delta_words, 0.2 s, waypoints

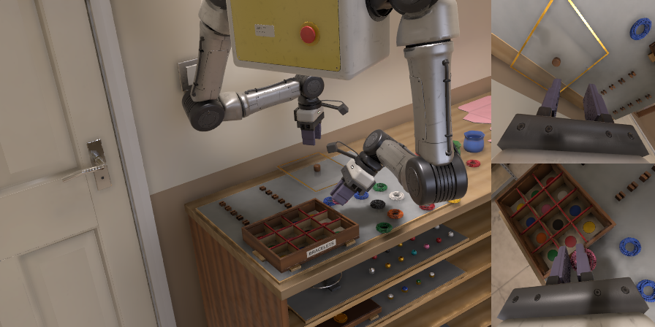R 168 769 1354, -68 74 -5, -3 5 100, 13. L 128 715 1637, 0 100 0, -45 0 -89, 40. Base. Camera 864, -5 43 90, 99 11 0

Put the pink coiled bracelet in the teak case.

R left 50 near 27 tipnear 5 cw 5 close 6 L right 0 B500500500
